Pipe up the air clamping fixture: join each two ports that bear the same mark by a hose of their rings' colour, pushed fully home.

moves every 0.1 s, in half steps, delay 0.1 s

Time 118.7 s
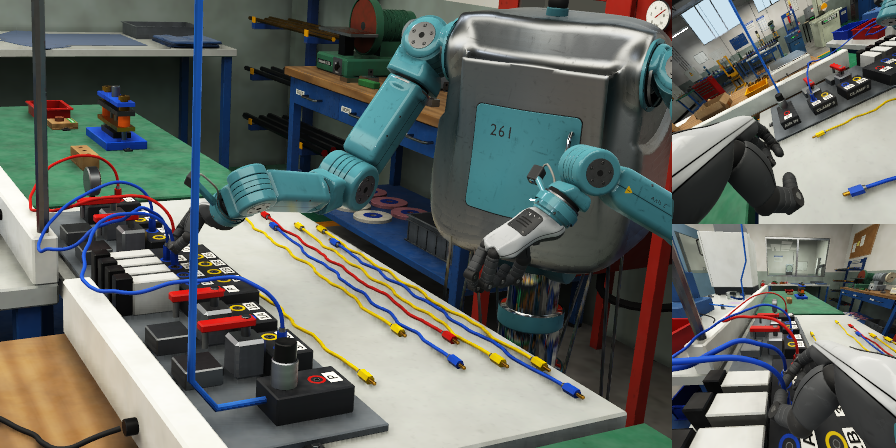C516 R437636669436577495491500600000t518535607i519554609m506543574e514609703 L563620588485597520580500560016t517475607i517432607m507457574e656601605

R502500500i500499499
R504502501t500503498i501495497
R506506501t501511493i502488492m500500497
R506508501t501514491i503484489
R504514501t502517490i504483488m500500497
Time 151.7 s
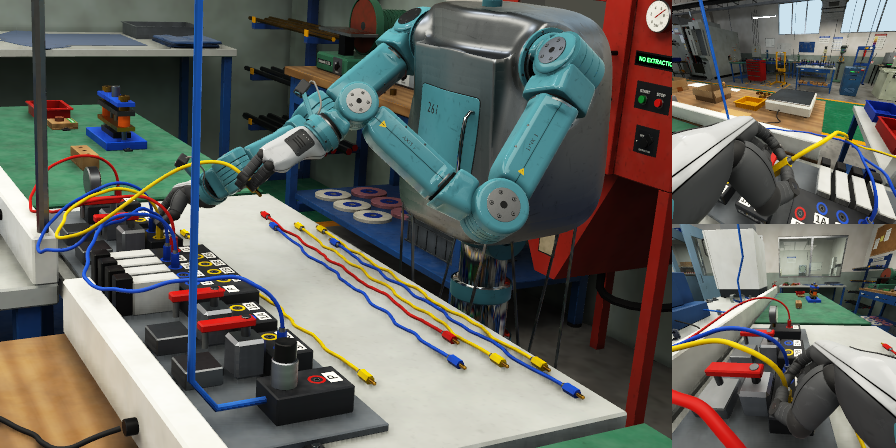C516 R423639711435575488481499598000t519538604i520553605m507545563e500590750 L470599640438574526539500592002t518466606i519443607m507455563e571604640

R503526503i505477485
hold
hold
R503518503
R501510502
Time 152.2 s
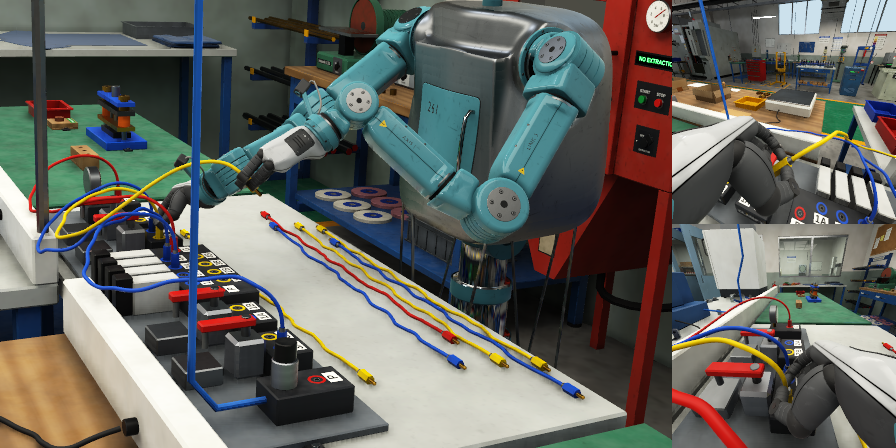C516 R423639711435575488481500598000t519538604i520553605m507545563e499589749 L470599640438574526539500592002t518466606i519443607m507455563e571604640

R500504502e492496506
R500500500e490494506
R500500500i505477484e496496501
Ri505477483
R498502500
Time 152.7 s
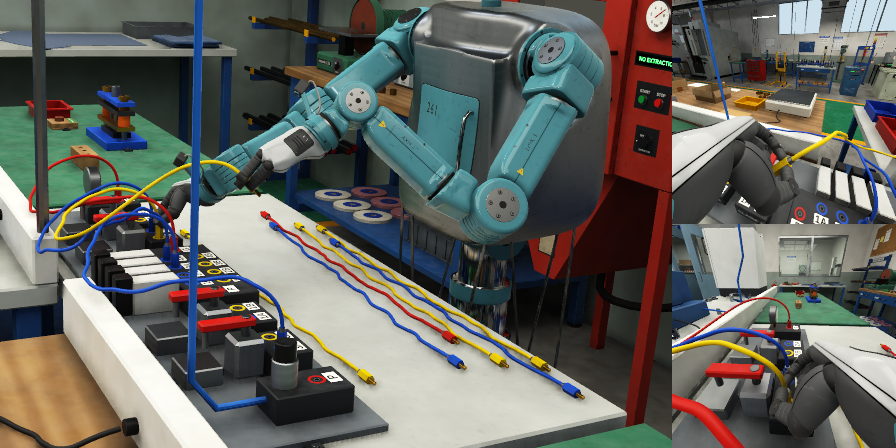C516 R423639712436576488481499598000t519538605i519553607m507545563e498589751 L470599640438574526539500592002t518466606i519443607m507455563e571604640

hold
hold
Rt502521486i504480485m500500501
Rt501510495i502493494m500499505
Rt499494500i499509500m500498508
Rt499490500i497515501m500500506
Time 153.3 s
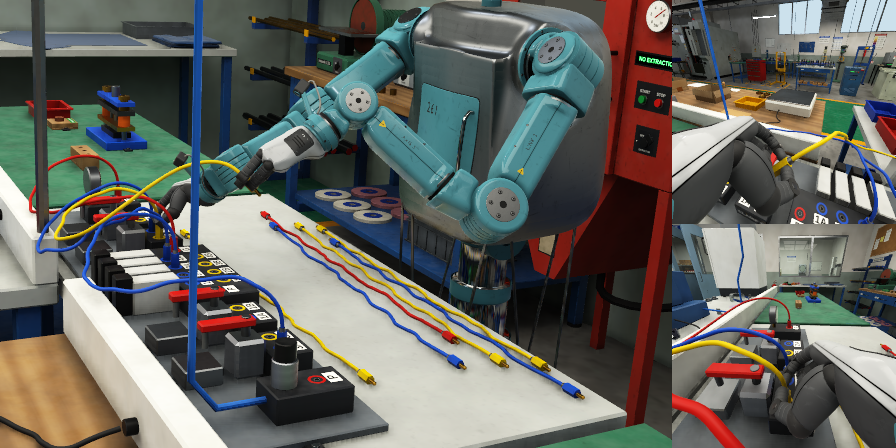C516 R423639711436576488481500598000t519538605i522554606m507544566e498589750 L470599640438574526539500592002t518466606i519443607m507455563e571604640

Rt498486502i494517502m500500506
Ri497509501m500500505
Rt499496501
Ri500499500
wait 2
R506496501
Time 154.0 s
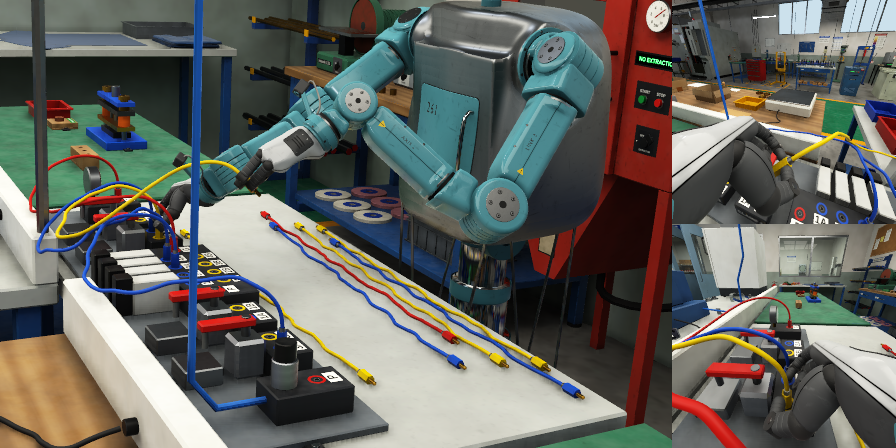C516 R423639711436576488481500598016t517525606i517569608m507543575e498589750 L470599640438574526539500592002t518466606i519443607m507455563e571604640

R517488504498500500500
R525478508
R531468510
R536456511 L500500502
R542446513 L497500503
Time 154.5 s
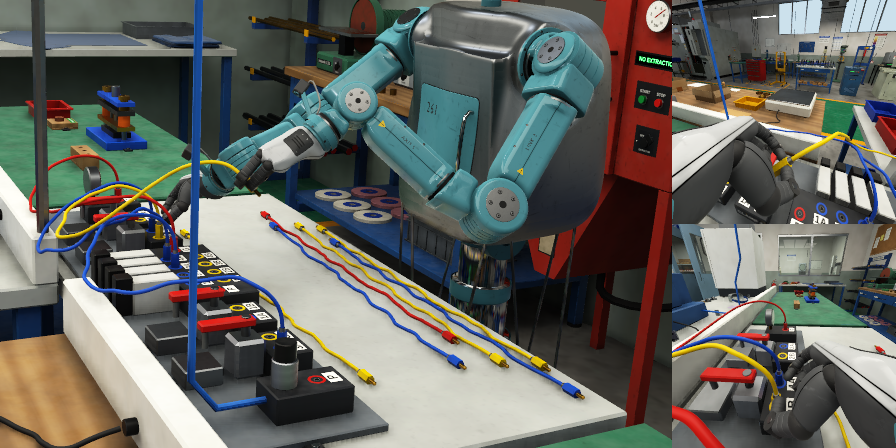C516 R427635713437576487481500598016t517525606i517569608m507543575e497592757 L470599640438574526539500592002t518466606i519443607m507455563e571604640

R538446514 L497500505
R528456503500498500500e503510513 L497500505
R521464497e546538483 L496500507
R517470504500502500500e562548474 L496500507
R517476513e548536481 L498500508
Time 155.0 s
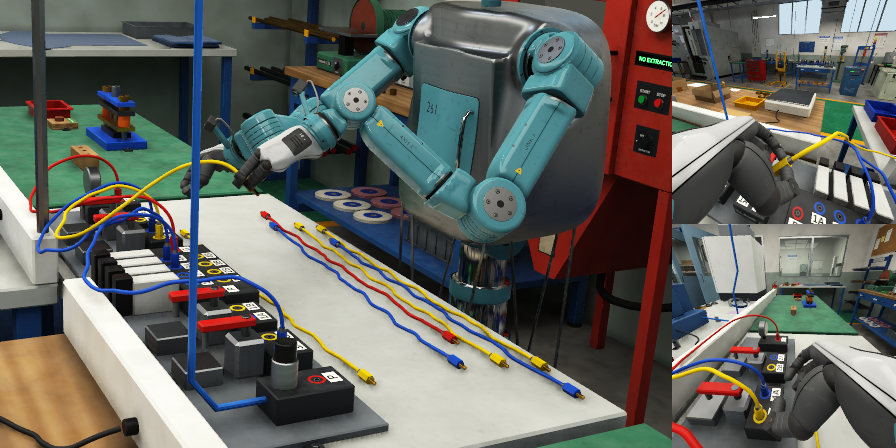C516 R436622714437576486479501598016t517525606i517569608m507543575e499598761 L469599641438574526539500592002t518466606i519443607m507455563e570604641

R517472513502500500500e536524486 L496500509500498502500e496498499
R525466525503486497500e541536508 L489502518
R534462546503474495500e543546535 L485502527500498500500
R532470562504466493500e530546561 L483502535500498500500
R525484564504464493500e514536576 L481502534500496500500
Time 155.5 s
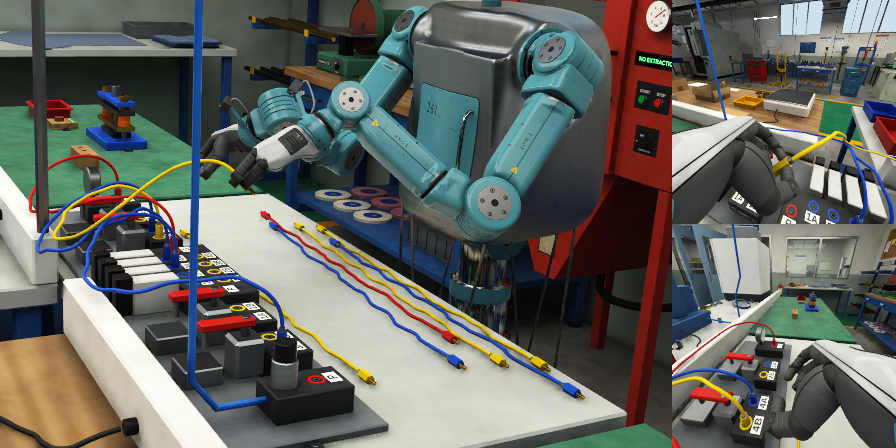C516 R443614720440578482471501596016t517525606i517569608m507543575e511608762 L467600645438574526538500593002t518466606i519443607m507455563e568603642

R520494561504462491500 L482504529
R518498558504462491500 L485504527500498502500e485494509
R516500560506462491500 L487502528500498502500e488488499
R514502559506462493500e526518570 L487502528e485488500
R514504557506464493500e531516566 L485502527502498500500e484492506
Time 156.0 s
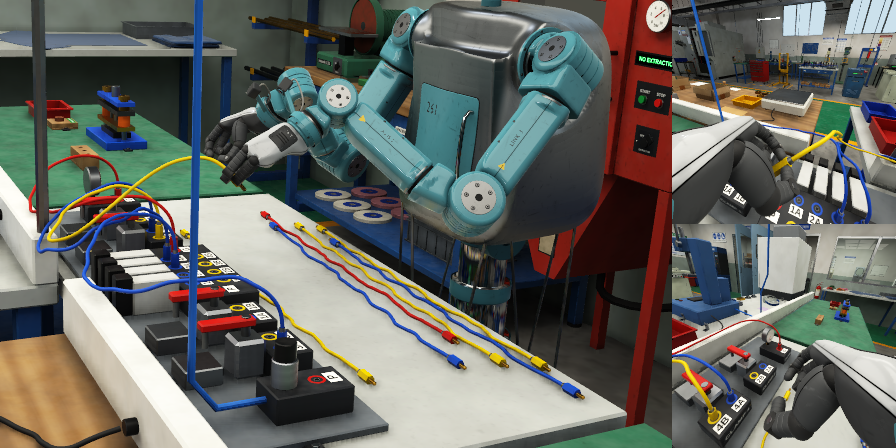C516 R449612734454583468444501583016t517525606i517569608m507543575e514615783 L463600652437574524536501593002t518466606i519443607m507455563e563602646

R514506557508464494500 L485502525e484492506
R512506559508462494500 L485502525500498500500e483488502
R512506559508462494500 L487504528500498500500e482490506
R512506557508462494500 L485502527500496500500e482494514
R512506557510462494500 L484502529e482496520
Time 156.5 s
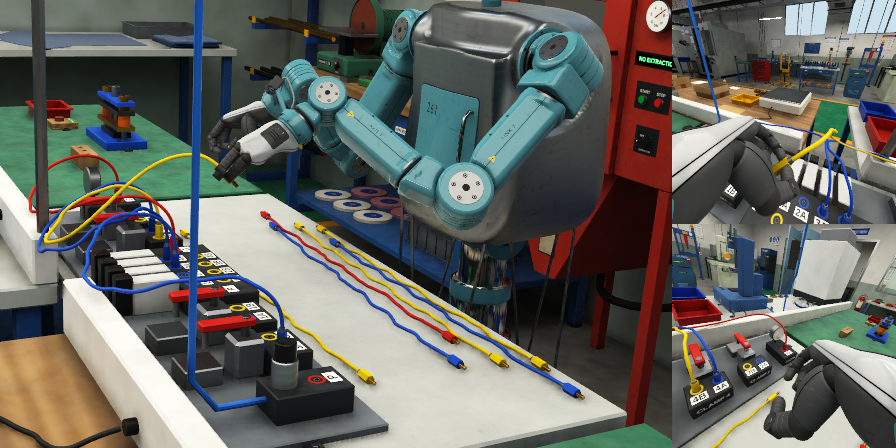C516 R453613751473588460417500556016t517525606i517569608m507543575e520616804 L459601660436573523534500594002t518466606i519443607m507455563e559600647

R511506556509462496500 L484502531500498502500
R511508556509464496500 L484502531500498502500
R511508556509464496500 L483504533
R511508554509462498500 L482504532500496500500
R511510554511462499500 L481504536
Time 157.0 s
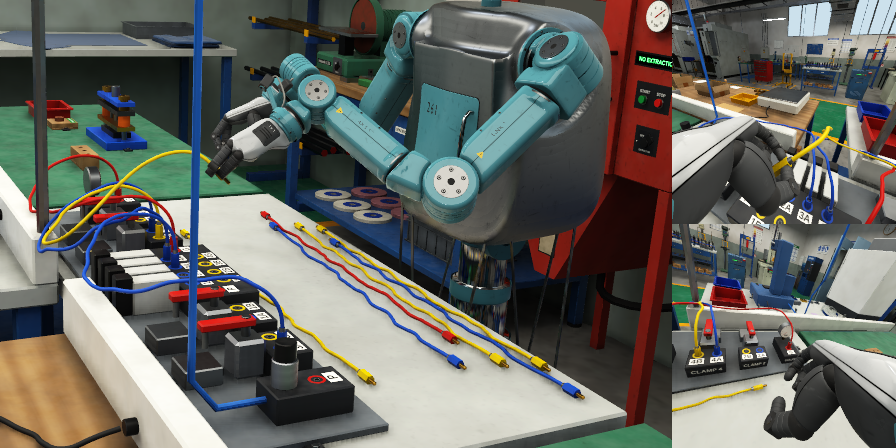C516 R457615764489591461404500528016t517525606i517569608m507543575e526610825 L455601667435573521532500595002t518466606i519443607m507455563e554599653

R509510554511462499500 L480502540500496502500
R507510553508462500500 L477504544e475482525
R505512553508462500500 L474504545501496502500e471472515
R506512551510466501500 L477504544e470470513
R505512545510470501500 L480504540500496500500e471472515
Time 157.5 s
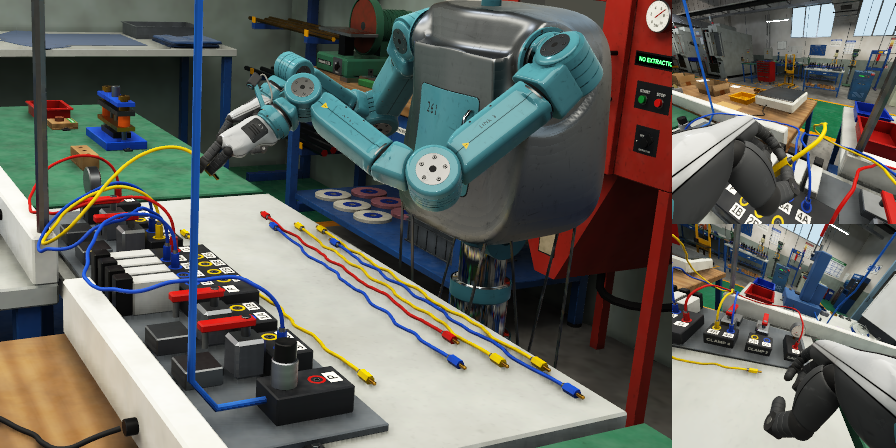C516 R460617779502595468400500493016t517525606i517569608m507543575e535600841 L450602677434572519529501596002t518466606i519443607m507455563e548595661

R504508532506476501500 L484502529e479476511
R501506521504484501500 L489500518e486482507
R501504511502492500500 L494500509502500500500e492488500
R501502504502496500500 L497500505e493490494
Le497494495
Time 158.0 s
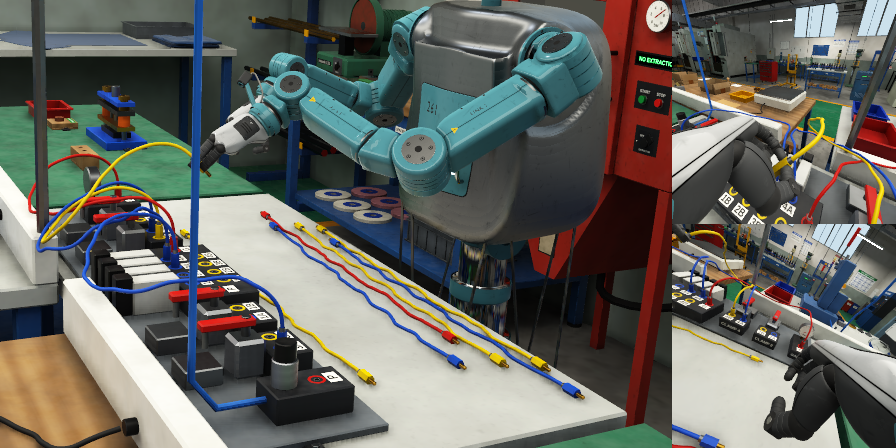C516 R461620788507596475404500472016t517525606i517569608m507543575e538596846 L445603685433572518526500596002t518466606i519443607m507455563e543590663

hold
hold
hold
L512506511504512509500
L525514523507522520500
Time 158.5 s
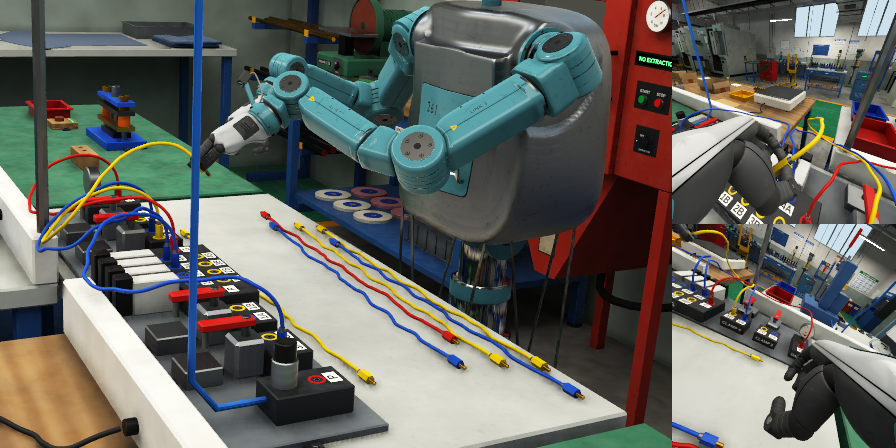C516 R461620788508597475404500471016t517525606i517569608m507543575e538596846 L445603686433571519527500596002t518466606i519443607m507455563e543589662

L534526529508526525500
L532538529510524527500
L527562523512518528500e562552476
L523582516514512526500e563550489
L514590510515506524500e554546505
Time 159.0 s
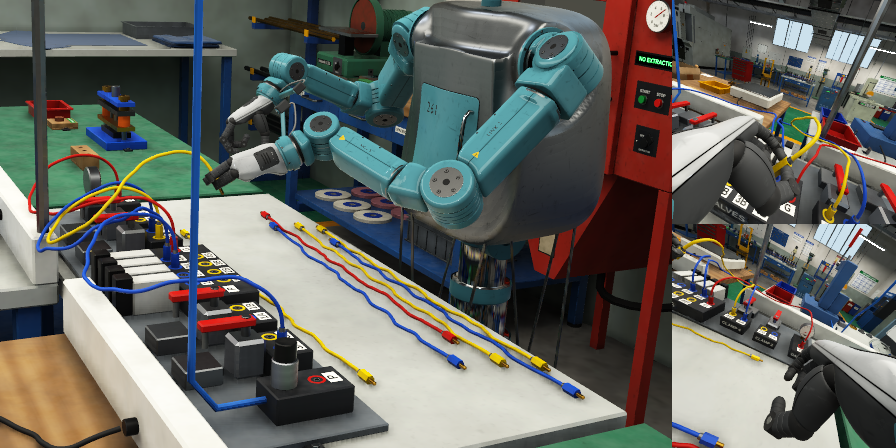C516 R461620788508597475404500471016t517525606i517569608m507543575e538596846 L452611693425554537544501590002t518466606i519443607m507455563e556601655

L503588503513504522500e543538519
L485576492508502517500e519522523
L467560483505500512500e496506524
L456538477502500507500
L455522474
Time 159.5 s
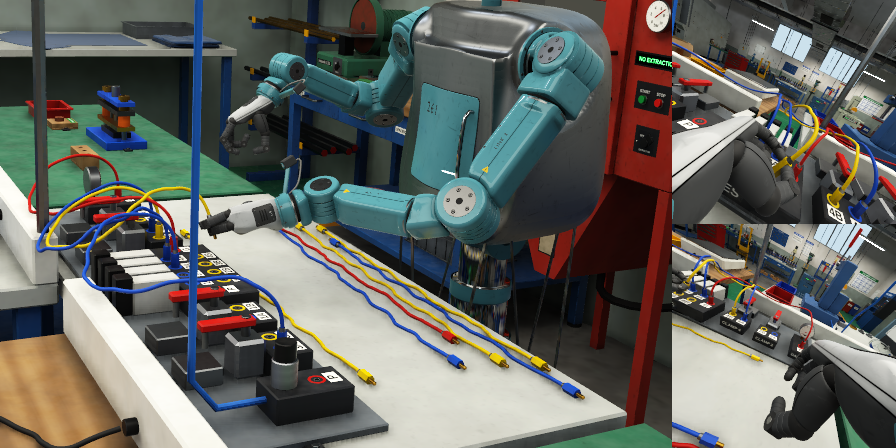C516 R461620788508597475404500471016t517525606i517569608m507543575e538596846 L449632692418536544547500588002t518466606i519443607m507455563e564609659

L464508481
L476506488
L487502493
L495502497
L498500500
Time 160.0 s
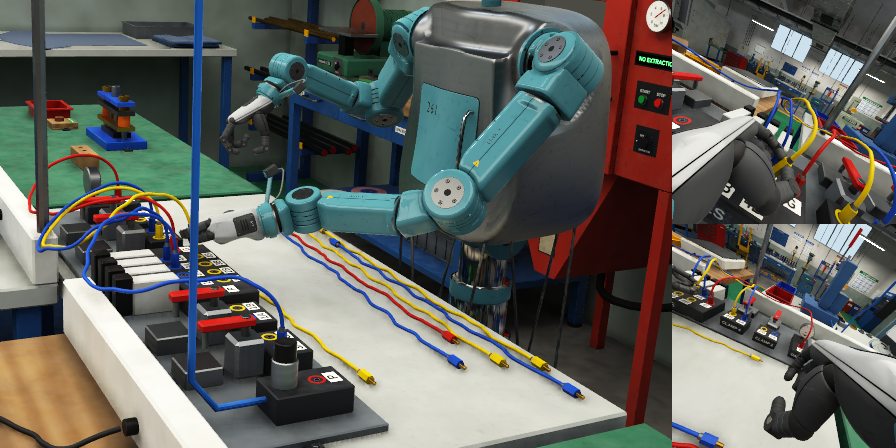C516 R461620788508597475404500471016t517525606i517569608m507543575e538596846 L442634688418536544547500588002t518466606i519443607m507455563e559606662

hold
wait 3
L503510503
L505520505
L505522503
L502518500
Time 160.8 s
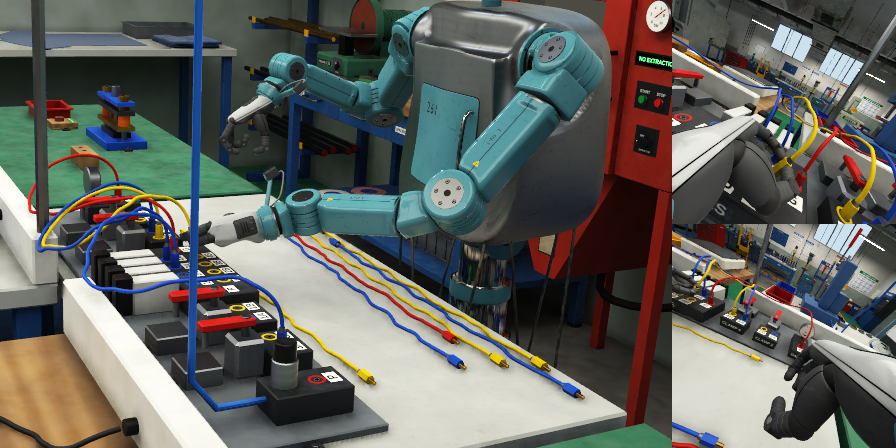C516 R461620788508597475404500471016t517525606i517569608m507543575e538596846 L442636689418536544547500588002t518466606i519443607m507455563e559607663

L500514498
L500512498
hold
L502504499
L502504499500500498500
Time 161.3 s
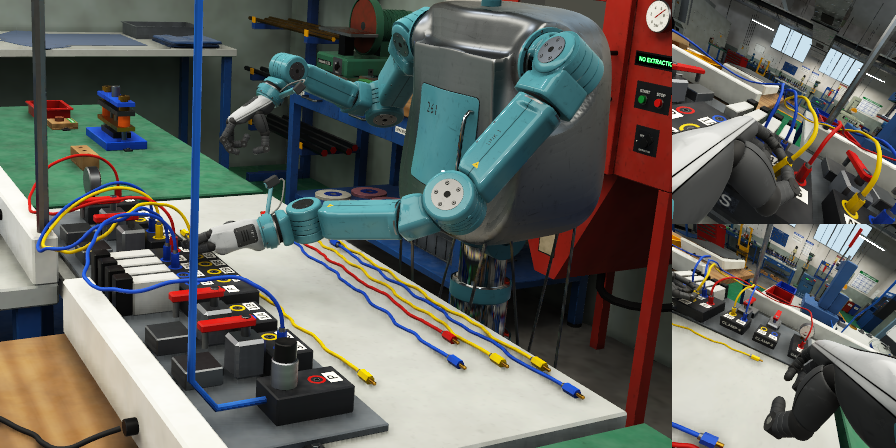C516 R461620788508597475404500471016t517525606i517569608m507543575e538596846 L442639688417536544547500588002t518466606i519443607m507455563e559607665

hold
hold
hold
Lt500491496i500507497
Lt500493497i500506498
L505502495t500494497i500505498
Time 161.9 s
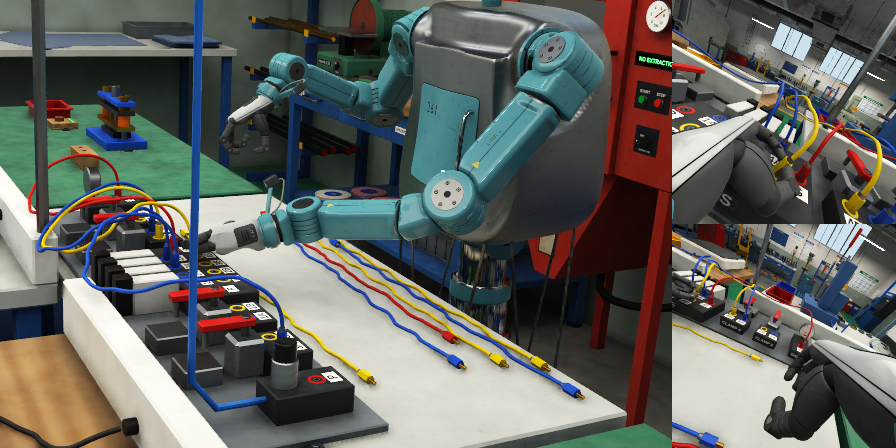C516 R461620788508597475404500471016t517525606i517569608m507543575e538596846 L442639689418536544547500588002t518466606i519443607m507455563e559607665

L508502494499500498500t500495497
L510502492i501504498
L510502492499500496500t500496497
L510504492t500496498i501504499e504498483
L508504492499500498500
